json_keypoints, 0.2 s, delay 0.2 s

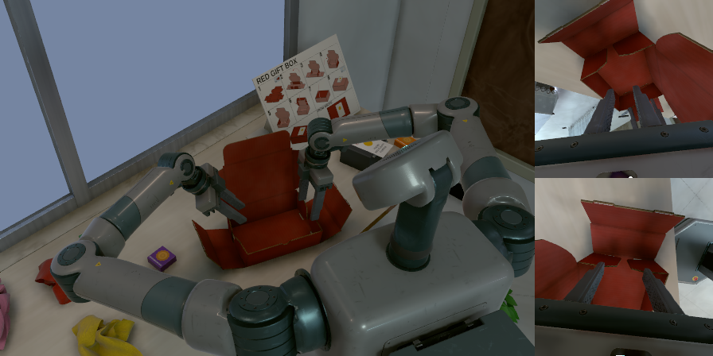R 608 -114 86, 0 9 -100, -100 1 1, 75. L 606 96 147, -4 -58 -81, 96 -26 14, 36. Base. Camera -373 413 1233, 68 -28 -68, -38 -93 0
{"right": {"points": [609.1, -125.0, 205.8, 655.9, -114.9, 86.0, 561.0, -114.0, 86.6]}, "left": {"points": [610.3, 165.7, 244.0, 632.5, 88.5, 150.6, 578.9, 102.9, 142.8]}, "base": [0.0, 0.0, 0.000]}

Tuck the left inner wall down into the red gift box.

{"right": {"points": [609.2, -125.8, 193.0, 656.0, -115.9, 72.8, 559.7, -115.0, 74.0]}, "left": {"points": [616.1, 244.2, 241.6, 624.2, 169.0, 144.4, 592.0, 210.7, 125.5]}, "base": [-0.1, 0.0, 0.000]}
